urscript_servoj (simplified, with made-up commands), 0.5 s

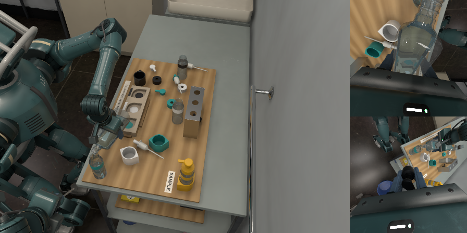R joints 128 70 -96 82 -38 115 -135, 370 -350 325, -15 59 -79, 23 80 56, 29. L joints 119 8 -103 101 -67 91 -18, 370 7 142, 6 23 -97, -97 26 0, 61. Torso joints 261. Base. Camera 684 -564 1004, -9 63 -78, 98 18 3
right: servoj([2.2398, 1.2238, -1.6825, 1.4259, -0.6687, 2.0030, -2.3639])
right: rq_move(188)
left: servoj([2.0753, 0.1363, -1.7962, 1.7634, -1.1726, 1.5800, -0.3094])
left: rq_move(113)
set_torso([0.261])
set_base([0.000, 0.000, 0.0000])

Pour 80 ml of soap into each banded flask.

right: rq_move(255)
left: servoj([2.0015, 0.2474, -1.7741, 1.8315, -1.2037, 1.4500, -0.3266])
left: rq_move(136)
set_base([0.000, 0.000, 0.0001])
